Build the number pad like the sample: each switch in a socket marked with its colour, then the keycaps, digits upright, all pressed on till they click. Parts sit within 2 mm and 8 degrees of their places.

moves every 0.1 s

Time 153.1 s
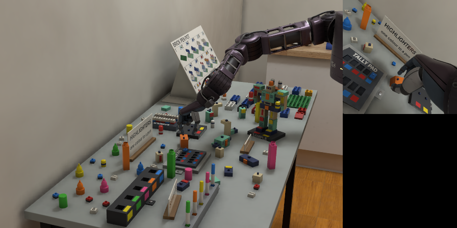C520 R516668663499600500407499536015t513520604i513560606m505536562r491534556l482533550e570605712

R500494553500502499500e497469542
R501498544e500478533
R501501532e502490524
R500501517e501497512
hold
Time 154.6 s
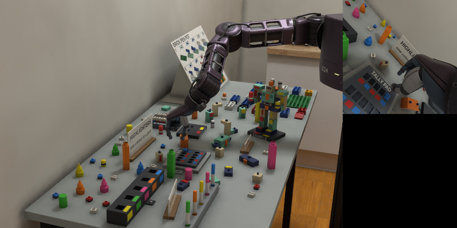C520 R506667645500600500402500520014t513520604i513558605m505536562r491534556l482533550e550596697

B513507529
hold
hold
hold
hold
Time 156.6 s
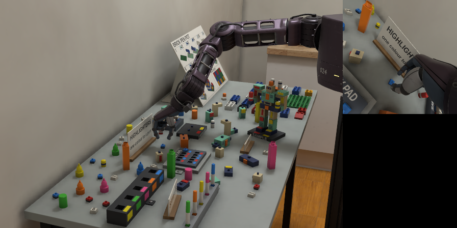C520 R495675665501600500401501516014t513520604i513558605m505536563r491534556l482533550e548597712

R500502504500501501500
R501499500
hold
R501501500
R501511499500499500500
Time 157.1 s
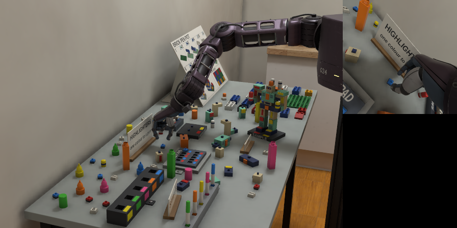C520 R495676665500600500401500517014t513520604i513558605m505536562r491534556l482533550e548598712

R501520499
R501518500
R501510500
R501504499
R502501499
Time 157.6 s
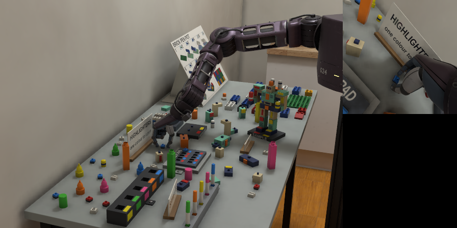C520 R494683665500600500401500516014t513520604i513558605m505536562r491534556l482533550e548602710

hold
hold
Rt500504500i500495500
hold
Rt500504500i500495500
Rt500504500i501495500
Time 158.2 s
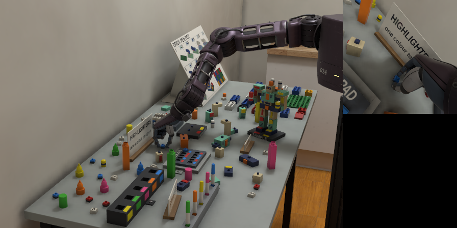C520 R495683665500600500401500516008t513524604i513554605m505536562r491534556l482533550e548603710

Rt500504500i501495500
Rt500504500i501494500
Rt500501499i500497499
Rt500507498i501492497m500500499r500500499l500500499
Rt501513496i502488495m500500497r500500497l500500498
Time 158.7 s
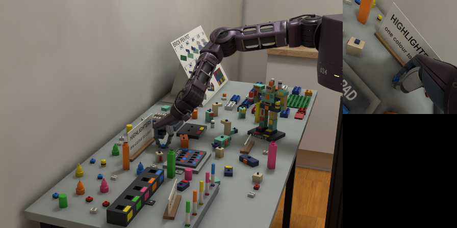C520 R495683665500600500401500516004t513526604i513550605m505537562r491534555l482533550e548602710

Rt501515495i502487495
R501499500t502516495i502487495m500500497l501500498
R501496500t502515495m500500497r500500498l501501498
R501492499r500500498
R503484497m500500497r500500498l500500498
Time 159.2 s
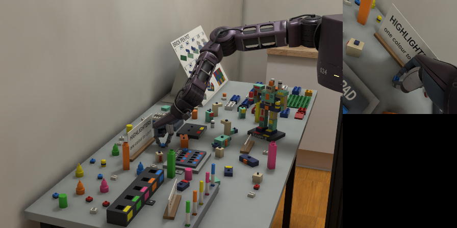C520 R495682665500600500401500516003t513527604i514549605m505537558r491534552l483534546e548602711

R508477493500501500500
R518477483500504500500m500500497r500500498l500500498e497486495
R529482474500506500500
R535488468501507500500
R537494466500508499500m500501498r500501498l500501499e495496472
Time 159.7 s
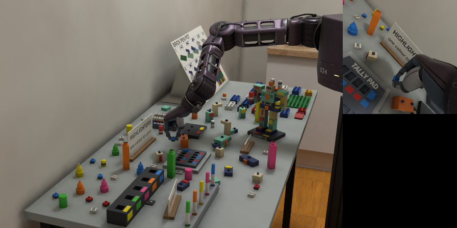C520 R505672655500600500403500523003t513527604i514549605m505537554r492534549l482534544e547597707

R538499466500508499500e495489464
R536502467500507500500e497485458
R528507474501506500500e499490460
R519511483501504500500e501497470
R510509492e501499484
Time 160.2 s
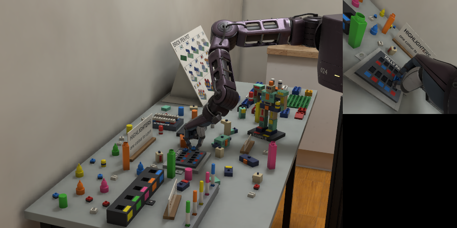C520 R521675641500600501406500535003t513527604i514549605m505538553r492535548l482534543e546593689

Re500498495
hold
hold
R500502500499503500500
R500506500499506500500
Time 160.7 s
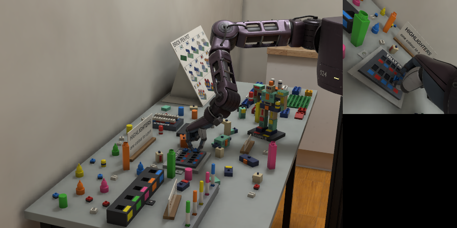C520 R521676640500600500407500536003t513527604i514549605m505538553r492535548l482534543e546593687

R500505500
hold
hold
hold
R502500499
R502501499
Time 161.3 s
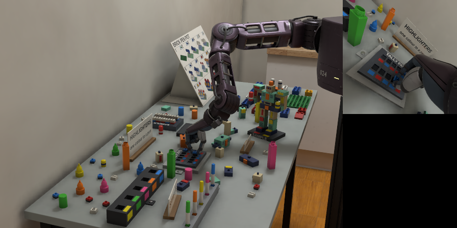C520 R521677640500600500408500540003t513527604i514549605m505538553r492535548l482534543e546594686

Rt503515495r500501499l500501499
hold
hold
R500500500501500500500t501508498i501494498
Rt499500500i500499500r500499501l500499501
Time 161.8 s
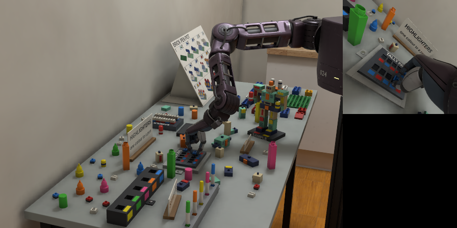C520 R521678640500600500408500540004t514527604i514549605m505538553r492536547l482535542e546594686

Rt500498500i500502500
Rt500496500i500504500
Rt500494500i500508500m500500502r500500502l500500501
Rt499494500i499507500m500500503r500499503l501499503
Rt499497500m500500505
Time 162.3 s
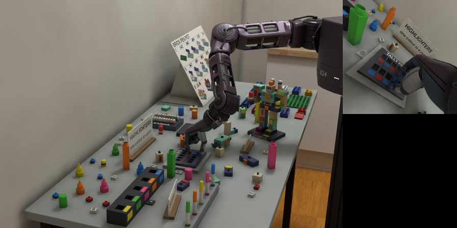C520 R521678640500600500408500540014t513521605i513557605m505538554r492534550l481534544e546595686

R501498499m500500505l501498503
R501491499m500500505r500501503l501499503e500488497
R503485499500499500500m500500502r500501503
R508487497497497494500m500500502r500500503
R513495495495496487500l500500501
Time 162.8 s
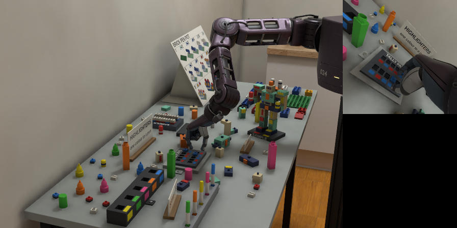C520 R523674639506600498407507537015t512520604i513558605m506537560r492534554l483533549e546590687

R510499496496497490500r500500502l500500501e500492505
R505499498m500500501r500500501e500495501
Rl500500501e500499501
hold
Rm500499501
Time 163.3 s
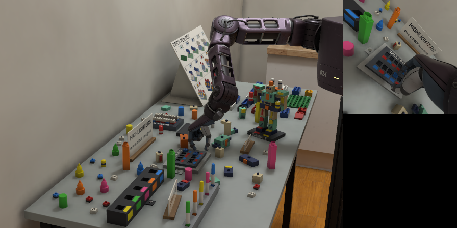C520 R525673639513599495407513535015t512520604i513558605m506537561r492534555l482532550e546589688

hold
R501502500500499499500
R501505500
R501509500
R501511499
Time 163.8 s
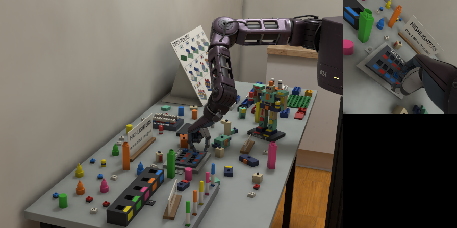C520 R525675639513599495407514535014t512520604i513557604m506536562r492534555l482532550e546590689

R503514499
R503517499
R503517499i500504502
Ri500505503
R505513499i500506503
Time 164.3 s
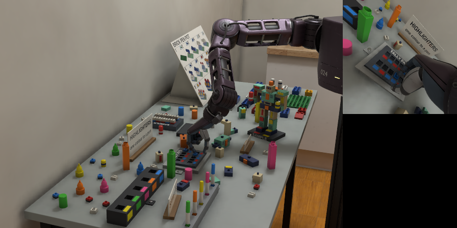C520 R524677639511599495407512535013t512520604i513555603m506536562r492534555l482532550e546591688

Ri499507503
R504512499i500507503
R502502500i500508503e499498501
R500491502500500498500i500508503e500490503
R497485511503501505500i500507502
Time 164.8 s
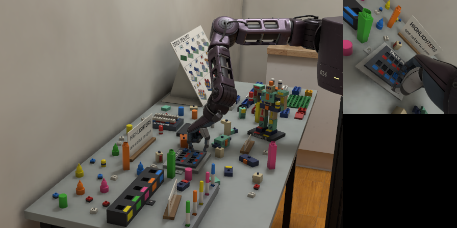C520 R524674640512599496407512535017t512520604i513563607m506536562r492534555l482532550e546589688

R495480523505502512500i500499500
R493482537504503510500i500496499
R490486547501504504500i500495498e502486539
R487488552500505501500e504488544
R487490552500505500500e507491545
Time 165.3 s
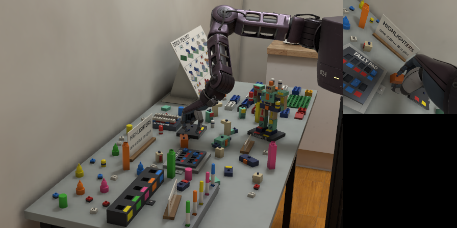C520 R519667659500600500409500540015t512520604i513559605m506536562r492534555l482532550e547582704

R487491551501504500500e510493545
R488492551501504500500
R487492552500505500500e517505550
R487493552500505500500e520513550
R487496553501505500500e522515546
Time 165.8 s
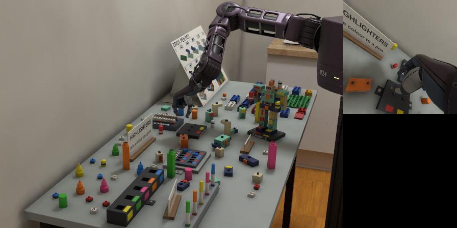C520 R512663687501600500412501548015t512520604i513559605m506536562r492534555l482532550e554583729

R486498553501505500500e524516542
R486499552500505501500e524514536
R487499553500504501500e524513532
R487499553500504500500e522512527
R487500553501505500500e519509521
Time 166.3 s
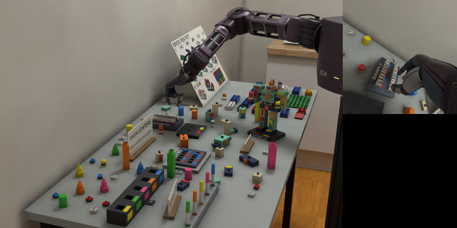C520 R503662718501600500417501556015t512520604i513559605m506536562r492534555l482532550e567590748

R486500552501505501500
R487503550500505501500
R489513542500504500500
R492524531
R496529516501501501500
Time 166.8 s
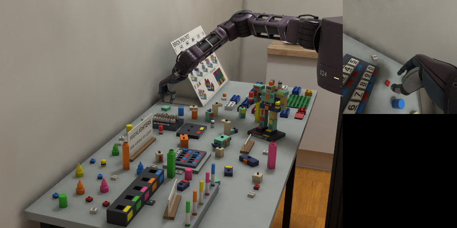C520 R497670741501600500421501561015t512520604i513559605m506536562r492534555l482532550e571593752

R499527505
R501516499
R501505498500500500500
hold
hold
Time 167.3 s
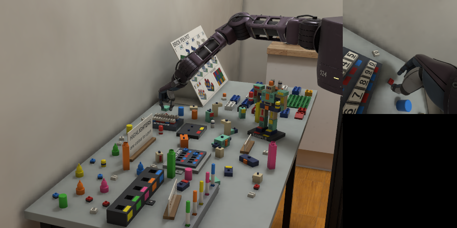C520 R497676741501600500421500561015t512520604i513559605m506536562r492534555l482532550e569595750

R500511501500501501500
R500521502
R501520501
R501511499
R501504499
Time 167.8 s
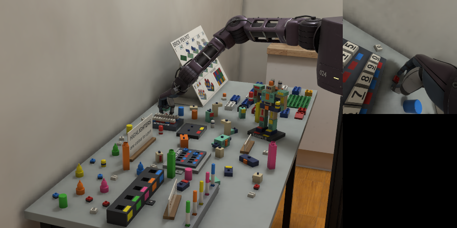C520 R497683742500600500421500562015t512520604i513559605m506536562r492534555l482532550e567598747

hold
hold
Rt500504500i500496500
hold
Rt500505500i500495500
Rt500505500i500495500
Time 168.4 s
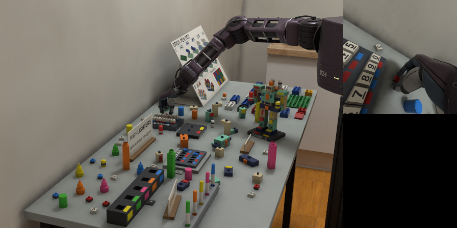C520 R497683742500600500421500562009t512524605i513555605m506536562r492534555l482532550e567598747

Ri500495500
Rt500505500i500495500
Rt500505500i501494500
Rt501504499i501495499
Rt501509497i502490496m500500498r500500498l500501499
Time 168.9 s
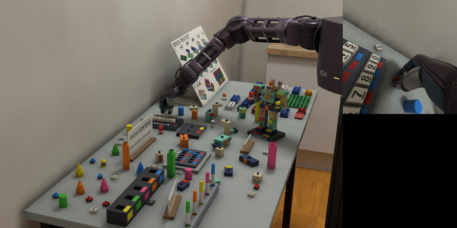C520 R497683742500600500421500562004t513527605i513551606m506536562r492534555l482532550e567598747

Rt502514495i503485494m500500497l500500498
R500498499t501515494r500500497l501500498
R500495499t502516495i502486495m500500497l501500498
R500486499t502515495m500500497r500500498l501500498
R501474499i501485494r500500498l500500498
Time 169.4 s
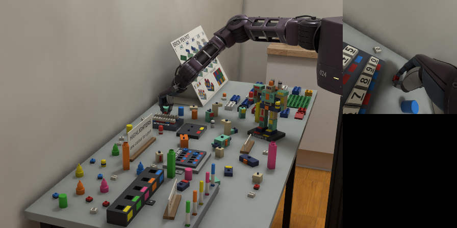C520 R497679741500600500421500562002t512529604i514550605m506536557r492534552l483533547e568597748

R503468492m500500497r500500498l500500498
R505470477499498500500
R506475463500497500500m500500497r500500498l500500498
R507482453500496500500
R508486448500495500500
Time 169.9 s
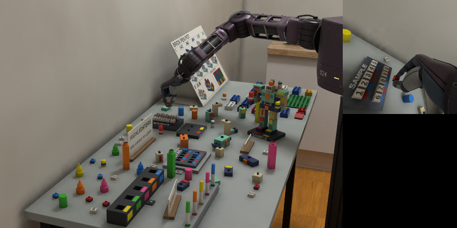C520 R500666725499600500419500558002t512528604i513550605m506537554r492534549l482533544e569594750

R509487447500495500500m500501499r499501499l500501499
R509489447500496500500e482495481
R509492446500495499500e480494477
R509496446500495499500e480496474
R509500446500495500500t503515495r500501499l500501499e480499471
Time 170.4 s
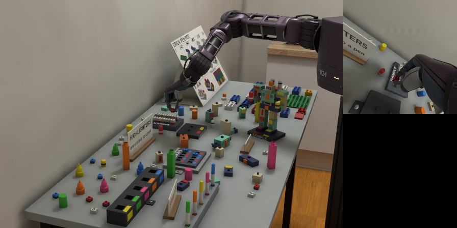C520 R504662700500600500414500551002t512528604i513550605m506537553r491535548l482534544e560592739

R509503446500495500500e480500468
R509505446500495500500e479497463
R509506447500496500500e481498460
R509507447500496500500
R510508446500495500500
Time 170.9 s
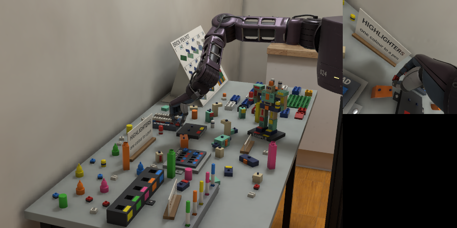C520 R508666669500600501410500543003t513528604i513550605m506538553r491535547l482535543e550592719

R509508446499495500500
R509509447499495500500
R509511449500495500500e493488444
R508514460500496500500e496487450
R504516479
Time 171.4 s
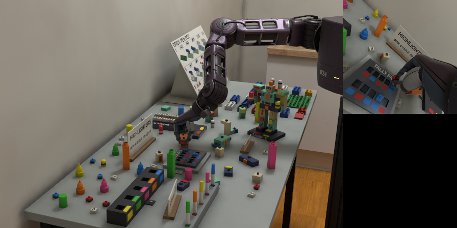C520 R512672644500600500407500536003t513528604i513550605m506538553r491535547l482535543e546591694

R502517494
R500508500
hold
R502499499
hold
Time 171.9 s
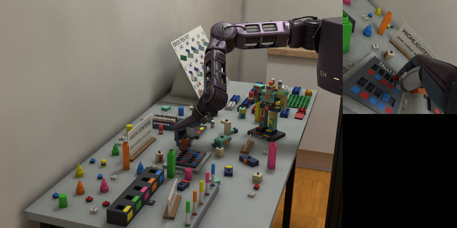C520 R512676644500600500407500536003t513528604i513550605m506538553r491535547l482535543e546595691

hold
R501504500500498500500
R501507500500497500500
R501505500t501515495r500501499
R501502500
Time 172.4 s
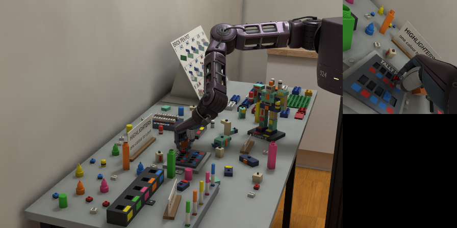C520 R512678644500600500406500533003t513528604i513550605m506538553r491536547l482535543e546596692

R501500500
hold
Rt501511496i502489496
Rt500504499i500496499
R501500500500501500500t500499500i500501500
Rt500497500i499503500
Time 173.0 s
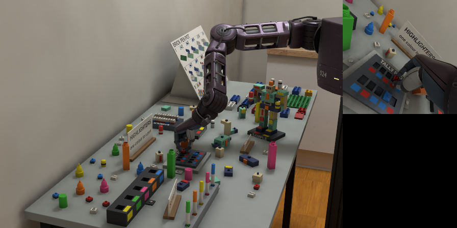C520 R512678644500600500406500534004t513527605i513551606m506538553r492536547l482535543e546596692

R501499499t500495500i499505500
Rt500493500i500508500m500500502r500499503l500500502
Rt500495500i500506500m500499506l500499503
Ri500503500m500499504r500498506l501498505
R501498500m499500505r500499503l500499503
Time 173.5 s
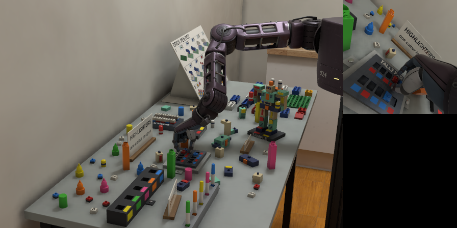C520 R512678644500600500406500534015t513520605i513559605m506536558r492534551l482533547e546596691

R501491500m499500505
R502485499m500500502r500500502l500500501
R508487497498500493500m500500502r500500503
R512494495496501487500r500500502l501500501
R510498495496500490500m500500502r500500502l500500501
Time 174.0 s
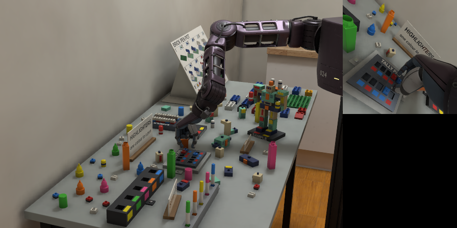C520 R515673643509600497407510535015t513520604i513559605m505536561r492534554l482533548e546593694

R505500498498500496500l500500501
Rl500500501
hold
Rl501500501
R501501499
R501504499
